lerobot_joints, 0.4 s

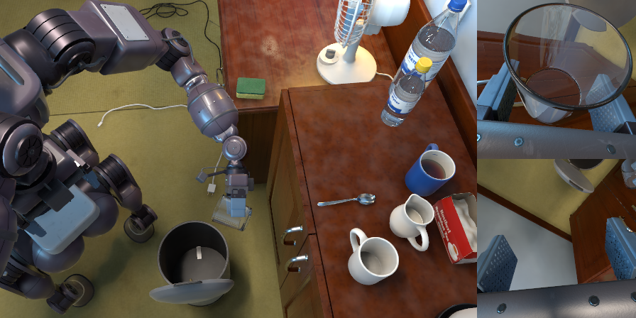R joints 128 42 -60 123 -68 98 -67, 458 32 1104, 0 0 -100, 0 100 0, 94. L joints 12 50 -9 101 110 -33 20, 565 323 653, 56 -70 -44, -39 24 -89, 75. Torso joints 119. Camera 817 31 1656, -31 37 -88, 77 64 0
{"right_j1.pos": 127.8, "right_j2.pos": 42.0, "right_j3.pos": -60.0, "right_j4.pos": 122.6, "right_j5.pos": -68.0, "right_j6.pos": 98.4, "right_j7.pos": -67.5, "right_grip.pos": 100, "left_j1.pos": 12.1, "left_j2.pos": 49.7, "left_j3.pos": -8.5, "left_j4.pos": 100.7, "left_j5.pos": 110.0, "left_j6.pos": -32.7, "left_j7.pos": 20.3, "left_grip.pos": 79, "t1.pos": 119.1}

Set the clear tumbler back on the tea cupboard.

{"right_j1.pos": 127.8, "right_j2.pos": 42.0, "right_j3.pos": -60.0, "right_j4.pos": 122.7, "right_j5.pos": -68.0, "right_j6.pos": 98.5, "right_j7.pos": -67.4, "right_grip.pos": 100, "left_j1.pos": 8.8, "left_j2.pos": 67.0, "left_j3.pos": -4.8, "left_j4.pos": 109.4, "left_j5.pos": 116.3, "left_j6.pos": -29.4, "left_j7.pos": 56.8, "left_grip.pos": 69, "t1.pos": 119.1}
